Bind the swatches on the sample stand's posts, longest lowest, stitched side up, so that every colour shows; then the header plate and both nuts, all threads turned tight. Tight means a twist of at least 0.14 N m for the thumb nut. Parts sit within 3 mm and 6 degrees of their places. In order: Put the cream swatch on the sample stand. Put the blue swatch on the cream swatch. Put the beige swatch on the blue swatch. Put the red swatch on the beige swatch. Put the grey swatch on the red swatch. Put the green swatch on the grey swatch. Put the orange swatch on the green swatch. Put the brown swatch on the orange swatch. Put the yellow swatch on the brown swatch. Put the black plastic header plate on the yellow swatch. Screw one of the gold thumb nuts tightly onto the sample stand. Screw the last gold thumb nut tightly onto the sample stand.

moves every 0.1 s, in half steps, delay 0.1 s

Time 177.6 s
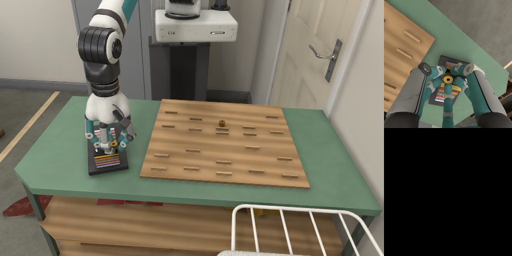C535 R453616396500600500404500526028t500478647i521493646m513518647r487518647l480493647e474513488

R500498503500396500500
R500498503500396500500
R500496503500396500500
R499498501500396500500
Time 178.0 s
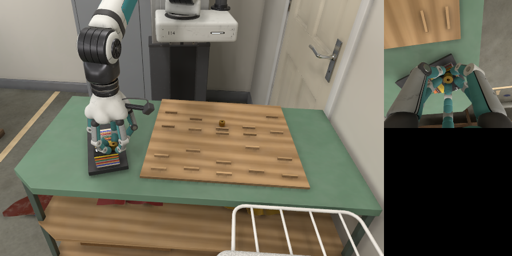C535 R453616397500600500414500449027t500478647i521493646m513518647r487518646l480493647e474513488

R499498501500396500500
R500498503500396500500
R501498501500396500500
R501498501500396500500
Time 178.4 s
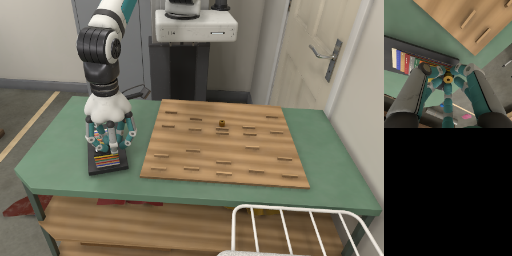C535 R453616397500600500477500403027t500478647i521493646m513518647r487518646l480493647e474513488

R500498503500396500500
R500498503500396500500
R500498503500396500500
R501498501500396500500
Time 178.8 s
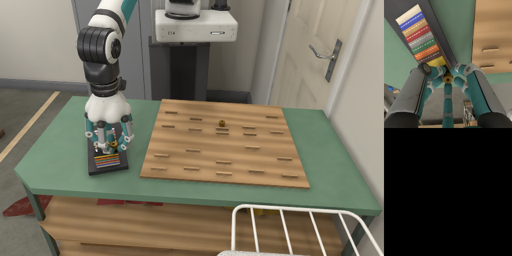C535 R453616397500600500554500416027t500478647i521493646m513518647r487518646l480493647e474513488

R500498500500396500500
R499498501500396500500
R500498503500396500500
R500496503500396500500
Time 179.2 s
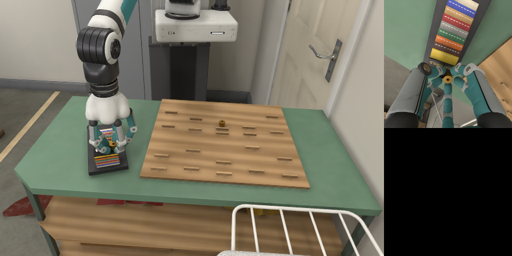C535 R453616396500600500598500480027t500478647i521493646m513518647r487518646l480493647e474514488

R500496503499396501500
R500498503499400501500
R501498501500432500500
R501498501500474500500
